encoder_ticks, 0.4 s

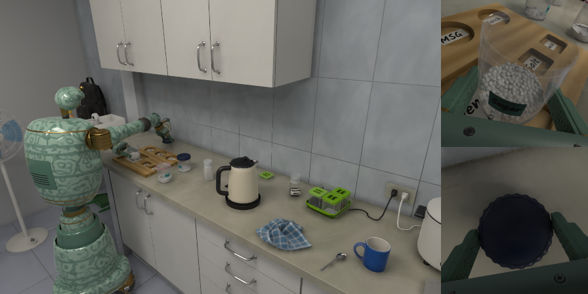R joints 100 14 -107 42 -121 73 35, 747 -217 51, 43 -17 -89, -35 -94 1, 86. L joints 60 17 -76 113 -148 43 0, 395 -166 72, 17 -91 -38, -98 -18 0, 78. Torso joints 280. Base. Camera -1052 -1410 818, 86 36 -37, 37 -93 -3
3189,2203,835,2531,671,2882,2447,86,2731,2240,1181,3335,366,2539,2052,78,280,0,0,2048

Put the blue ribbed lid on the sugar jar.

3189,2203,835,2530,671,2882,2447,75,2721,2256,1182,3365,353,2549,2058,67,280,0,0,2048
